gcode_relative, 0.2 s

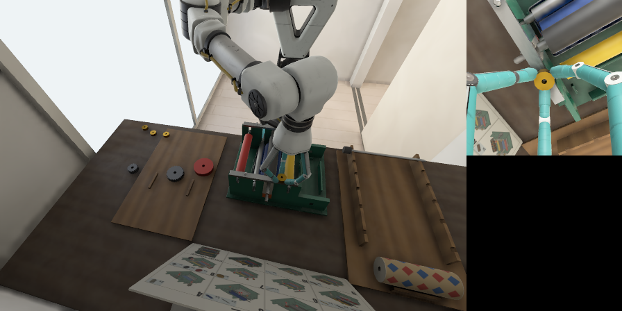R 665 2 145, 0 0 -100, -51 86 0, 19, tips 0 -16 198, 15 6 198, -13 8 198. Base. Camera 1005 -40 644, -61 -17 -77, -22 97 -4

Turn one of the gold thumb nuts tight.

G91 G1 X-0.5 Y0.5 Z0.1 A0.0 B0.1 C-1.2 S28.6
